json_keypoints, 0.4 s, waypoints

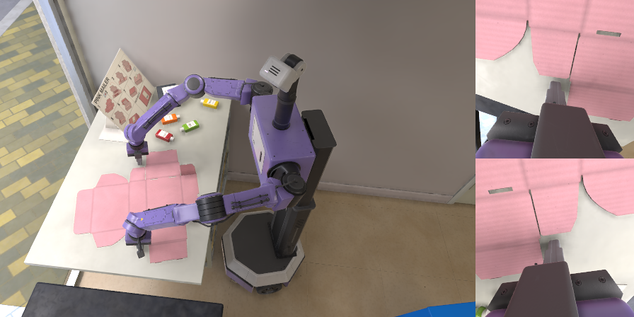R 647 -223 19, 8 1 -100, 99 7 8, 0. L 642 225 19, 8 0 -100, -99 6 -8, 0. Base. Camera 409 857 1394, -14 -60 -79, -98 17 5
{"right": {"points": [638.0, -224.0, 138.6, 637.5, -223.9, 18.2, 657.4, -222.5, 19.8]}, "left": {"points": [632.3, 224.5, 138.8, 632.4, 225.3, 18.4, 652.3, 224.2, 20.1]}, "base": [0.0, 0.0, 0.000]}

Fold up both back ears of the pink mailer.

{"right": {"points": [637.9, -217.4, 130.2, 637.8, -217.4, 9.8, 657.7, -215.9, 11.4]}, "left": {"points": [630.9, 218.7, 130.2, 631.5, 219.2, 9.8, 651.4, 218.0, 11.5]}}
